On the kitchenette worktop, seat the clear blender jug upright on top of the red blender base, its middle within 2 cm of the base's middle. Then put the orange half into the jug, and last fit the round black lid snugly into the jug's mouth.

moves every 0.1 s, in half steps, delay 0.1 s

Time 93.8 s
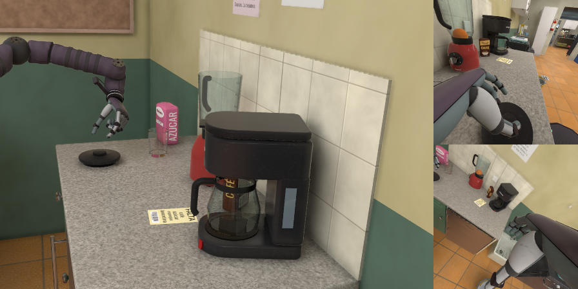C518 R356529433500600500594500535114t515476637i521609641m504609641r487610636l472611618e265504473 L401626652460572444422505563042t515499639i515418641m507465579r491467570l478468562e322557675

L492540500e516540506
hold
L496504500
hold
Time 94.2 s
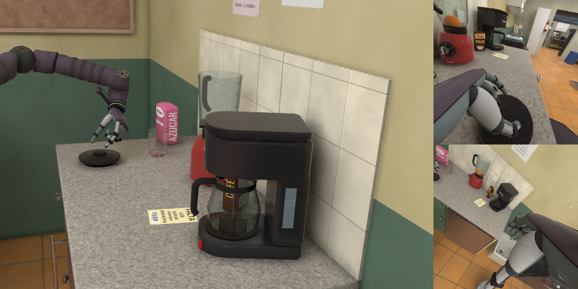C518 R356529433500600500594500535114t515476637i521609641m504609641r487610636l472611618e265504473 L400632652454569444425504566042t515499639i515418641m507465579r491467570l478468562e325565676

hold
hold
hold
L496496498
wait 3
L498510498
L498524498
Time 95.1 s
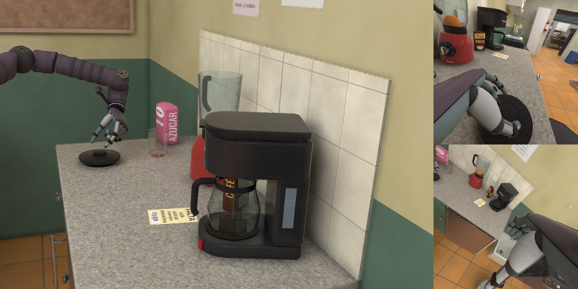C518 R356529433500600500594500535114t515476637i521609641m504609641r487610636l472611618e265504473 L399632652455570444425504566042t515499639i515418641m507465579r491467570l478468562e325565676

L498538498
L498540498
L498536498
L498528498
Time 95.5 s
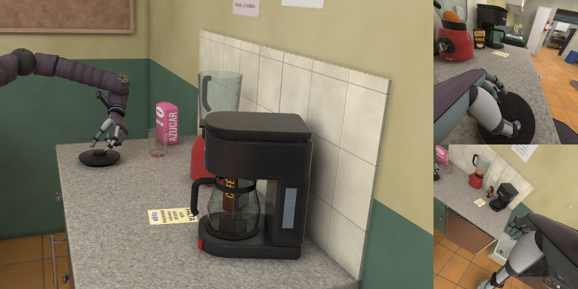C518 R356529433500600500594500535114t515476637i521609641m504609641r487610636l472611618e265504473 L399637652455570444425504566042t515499639i515418641m507465579r491467570l478468562e326568677

hold
hold
hold
Lt499495500i500505500
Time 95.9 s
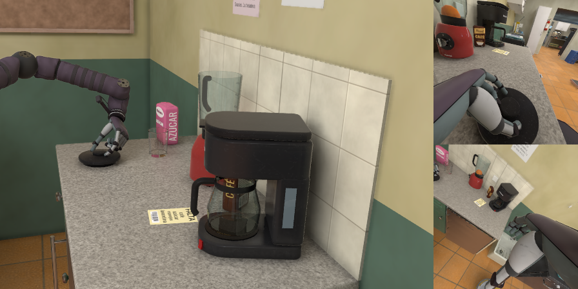C518 R356529433500600500594500535114t515476637i521609641m504609641r487610636l472611618e265504473 L399641652454570444425504566042t516499639i515418641m507465579r491467570l478468562e327570677

hold
L496500498i500505500
Li500505500
Lt498498500i500505500
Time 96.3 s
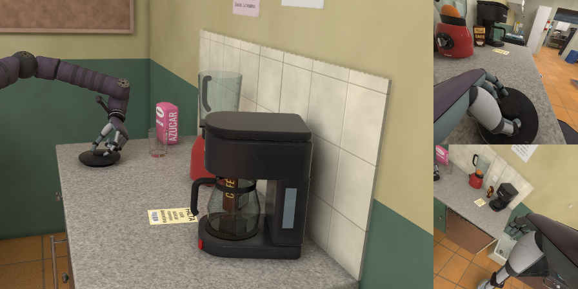C518 R356529433500600500594500535114t515476637i521609641m504609641r487610636l472611618e265504473 L399641652454570445425504566036t517496639i515423641m507465579r491467570l478468562e327570677

Lt498498500i500505500
Lt498496500i500500499
Lt498495500i500499500
Lt498495500
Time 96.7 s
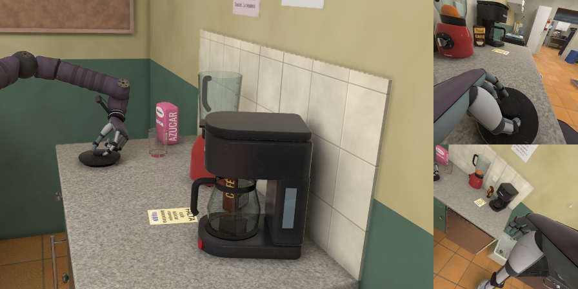C518 R356529433500600500594500535114t515476637i521609641m504609641r487610636l472611618e265504473 L399641652454570445425504566033t517494640i515426640m507465579r491467570l478468562e326570677

hold
Lt498496500
hold
Lt498497500
Lt498497500i500506499
Lt498487498i501516496m500500497r500500497l500500498
Lt499477496i502525493m500500496r500500496l500500497
Lt500475495i503525492m500500496
Lt500474495i503526492m500500496r500499496l500499497
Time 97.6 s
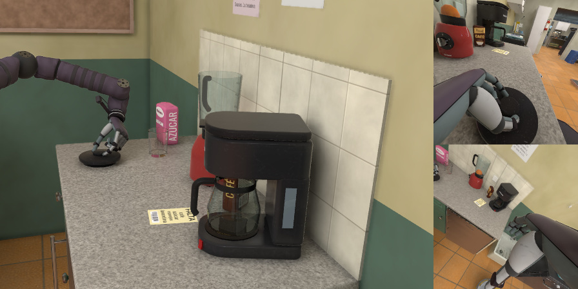C518 R356529433500600500594500535114t515476637i521609641m504609641r487610636l472611618e265504473 L399641652454570445425504566026t517488639i515428640m507465576r491467567l478468560e326570677

Li502526492m500500496l500499497
Lm500500496r500499497l500499497
Lm500500496r500499497l500499497
hold
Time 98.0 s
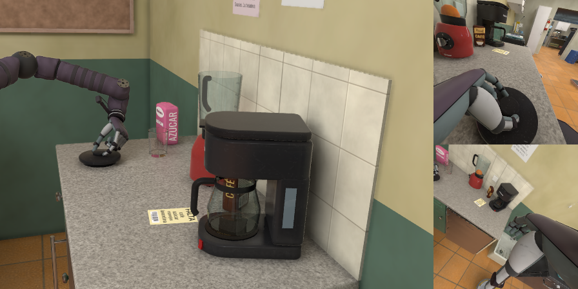C518 R356529433500600500594500535114t515476637i521609641m504609641r487610636l472611618e265504473 L399641652454570445425504566026t517487639i515428640m507465571r491466563l478467556e326570677

Lm500499496r500499497l500499497
L498490500498498500500
L496474500498494500500r500499497l500499498
L498448500500486500500m500498498r500499498l499499498
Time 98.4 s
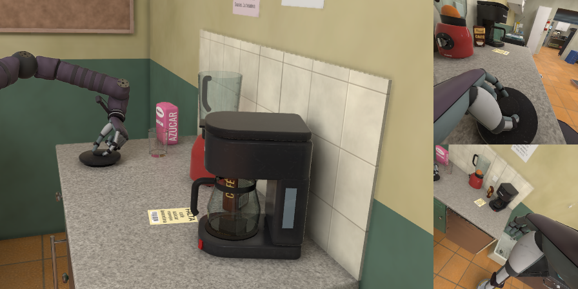C518 R356529433500600500594500535114t515476637i521609641m504609641r487610636l472611618e265504473 L399641652455569444425504566026t517487639i514428640m507464567r491465560l478466553e326570677

L498416500500478500500
L504388498500470500500
L510370496500464500500e444408485
L518362492500462500500
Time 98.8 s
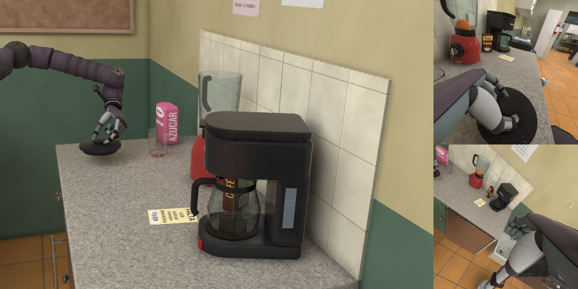C518 R356529433500600500594500535114t515476637i521609641m504609641r487610636l472611618e265504473 L400628652462569439417504556027t516487639i514428640m507462565r491464558l477465552e321561676

L524360490500460500500
L532360486500460500500
L538360484500460500500
L542362482500460498500
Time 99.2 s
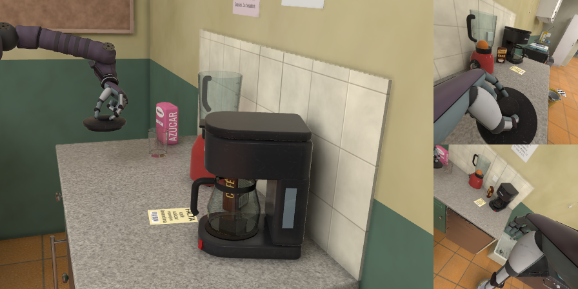C518 R356529433500600500594500535114t515476637i521609641m504609641r487610636l472611618e265504473 L406605650477570432407504536027t516487639i514428640m507462565r491464558l477465552e313545672

L546364480500460498500
L552370479498460500500e487422442
L560374477498458500500e495428438
L568380473498456500500e503432434
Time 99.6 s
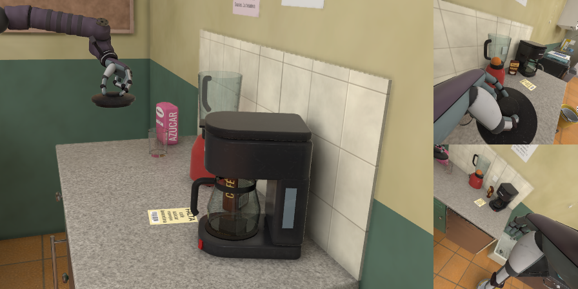C518 R356529433500600500594500535114t515476637i521609641m504609641r487610636l472611618e265504473 L415583647493570429401504514027t516487639i514428640m507462565r491464558l477465552e310530662

L578386471500454500500e511436426
L586394465500454500500
L596404463500452498500
L602416461500452498500
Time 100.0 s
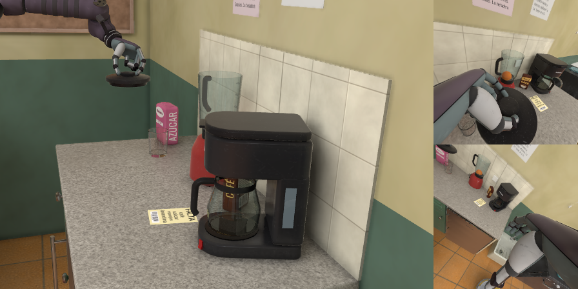C518 R356529433500600500594500535114t515476637i521609641m504609641r487610636l472611618e265504473 L427567643509569429400504492027t516487639i514428640m507462565r491464558l477465552e311520651

L608428459500452498500
L610438459502452500500
L610448459502454498500
L610458459502456498500
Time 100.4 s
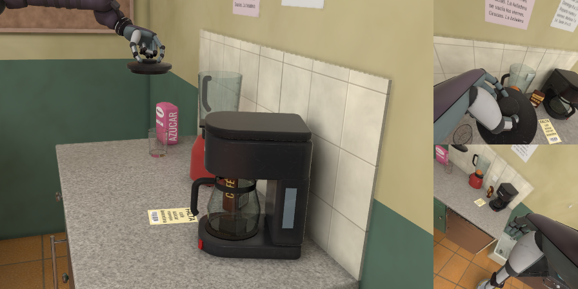C518 R356529433500600500594500535114t515476637i521609641m504609641r487610636l472611618e265504473 L448554636529570434407503463027t516487639i514428640m507462565r491464558l477465552e318515641

L610468457500458498500
L612476457500460498500
L618484453500460498500e584526471
L624490451502460498500e598536465
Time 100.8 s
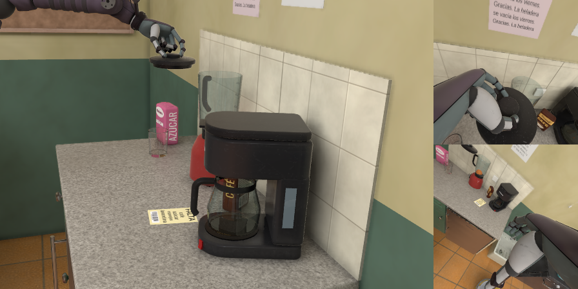C518 R356529433500600500594500535114t515476637i521609641m504609641r487610636l472611618e265504473 L467549630543569442418503442027t516487639i514428640m507462565r491464558l477465552e327516637

L627498447502460498500e608544457
L625502449502460498500e615552445
L610506453502464498500e609558441
L596506461502468498500
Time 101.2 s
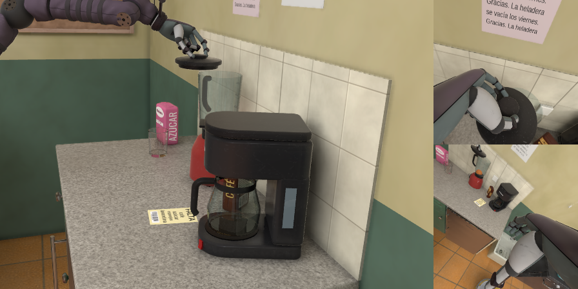C518 R356529433500600500594500534114t515476637i521609641m504609641r487610636l472611618e265504473 L488548623555569453433503426027t516487639i514428640m507462565r491464558l477465552e344522631

L574506469502476498500
L556506477502482498500
L534504484502488498500
hold
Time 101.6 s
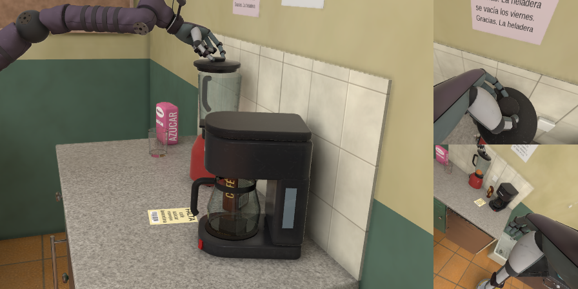C518 R356529433500600500594500535114t515476637i521609641m504609641r487610636l472611618e265504473 L500549618560569460442504418027t516487639i514428640m507462565r491464558l477465552e358531621

hold
hold
hold
hold
hold
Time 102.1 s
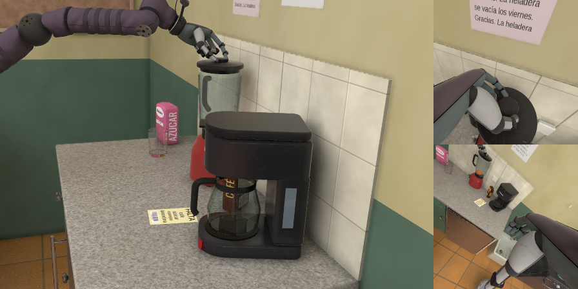C518 R356529433500600500594500535114t515476637i521609641m504609641r487610636l472611618e265504473 L503550617562569463445505417027t516487639i514428640m507462565r491464558l477465552e361533619

hold
L496498502
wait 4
L498500500
L498502498498500502500
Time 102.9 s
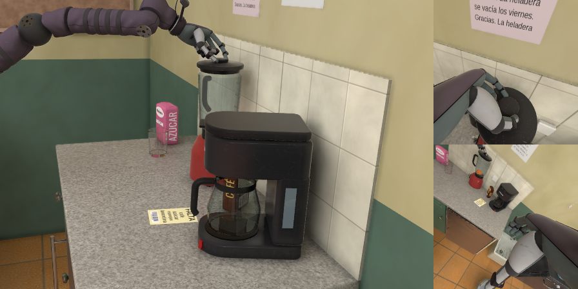C518 R356529433500600500594500535114t515476637i521609641m504609641r487610636l472611618e265504473 L503550618562569463445505417027t516487639i514428640m507462565r491464558l477465552e361533619

L500506496
L500508494496500502500
L498510496
L498510498
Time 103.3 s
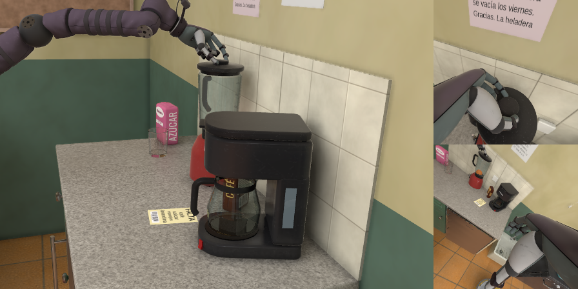C518 R356529433500600500594500535114t515476637i521609641m504609641r487610636l472611618e265504473 L503551617561569462445503417027t516487639i514428640m507462565r491464558l477465552e361534619

L496512500
L496512500t502475495r500499499
L496514500
L496512500
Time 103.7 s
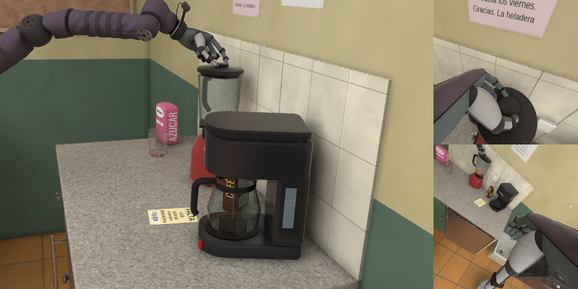C518 R356529433500600500594500535114t515476637i521609641m504609641r487610636l472611618e265504473 L503553617561569462445502417027t516487639i514428640m507462565r491464558l477465552e361534619

L496512500
L496512500
L496512502
L498516502500500502500
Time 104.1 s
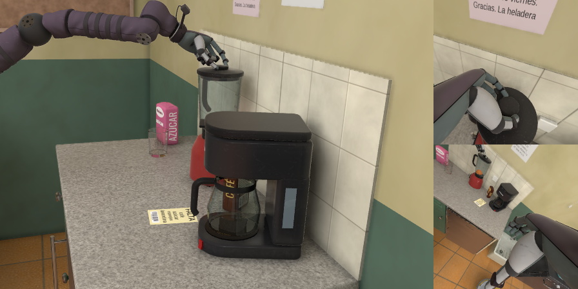C518 R356529433500600500594500535114t515476637i521609641m504609641r487610636l472611618e265504473 L503555617561569461445503417027t518487639i515428640m507462565r491463557l477465552e360533620

L498520502
L498524502
L498530502
L498534502
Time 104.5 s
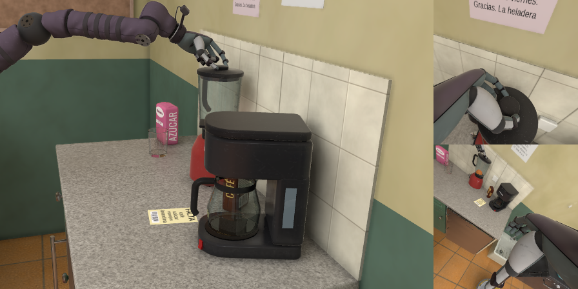C518 R356530433500600500594500535114t515476637i521609641m504609641r487610636l472611618e265504473 L503556617561569461444503417027t519487639i516428640m507462565r491463557l477465552e360533620

L500536502
L500540502
L500544502
L500548502
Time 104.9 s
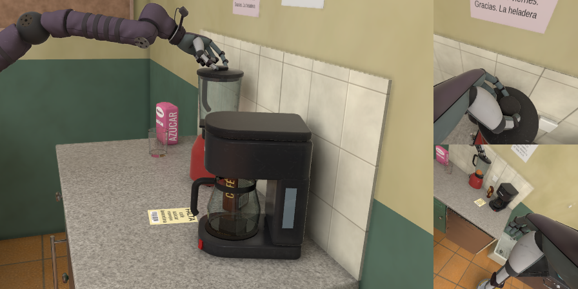C518 R356530432500600500594500535114t515476637i521609641m504609641r487610636l472611618e265504473 L503556617562568461444504417027t521487639i517428640m507462565r491463557l477465552e359533621

L502552504
L502556504
L502560504
L502500502500500500500
